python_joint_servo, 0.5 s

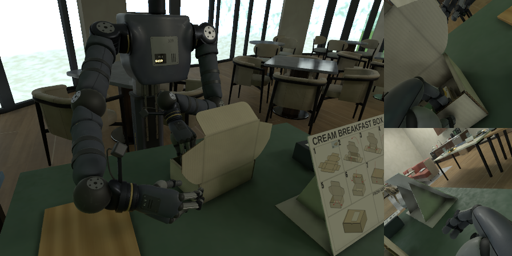R joints 57 25 -38 25 121 -79 -24, 652 -205 916, -35 86 -36, 93 38 0, 48, tips 15 15 124, 24 78 125, 6 78 125, -10 40 66, -21 39 59. L joints 26 -1 -69 103 -20 -97 66, 433 -96 842, 17 0 -98, -98 -2 -17, 0, tips 16 -48 122, 23 -60 124, 6 -60 124, -10 -40 63, -21 -39 57. Torso joints 709. Base. Camera 1042 -454 1311, -75 49 -44, 53 85 3
right.servo_j([0.998, 0.443, -0.669, 0.431, 2.116, -1.380, -0.415])
right.gripper.move(0.048)
right.move_thumb(0.015, 0.015, 0.124)
right.move_index(0.024, 0.078, 0.125)
right.move_middle(0.006, 0.078, 0.125)
right.move_ring(-0.010, 0.040, 0.066)
right.move_little(-0.021, 0.039, 0.059)
left.servo_j([0.459, -0.016, -1.205, 1.803, -0.349, -1.690, 1.156])
left.gripper.move(0.000)
left.move_thumb(0.016, -0.048, 0.122)
left.move_index(0.023, -0.060, 0.124)
left.move_middle(0.006, -0.060, 0.124)
left.move_ring(-0.010, -0.040, 0.063)
left.move_little(-0.021, -0.039, 0.057)
torso.move(0.709)
base.move(0.000, 0.000, 0.000)

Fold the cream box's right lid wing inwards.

right.servo_j([1.008, 0.434, -0.670, 0.402, 2.115, -1.389, -0.427])
left.servo_j([0.458, -0.029, -1.195, 1.766, -0.350, -1.679, 1.170])
left.move_thumb(0.020, -0.076, 0.104)
left.move_index(0.021, -0.044, 0.117)
left.move_middle(0.005, -0.045, 0.116)
left.move_ring(-0.010, -0.040, 0.058)
left.move_little(-0.021, -0.040, 0.053)
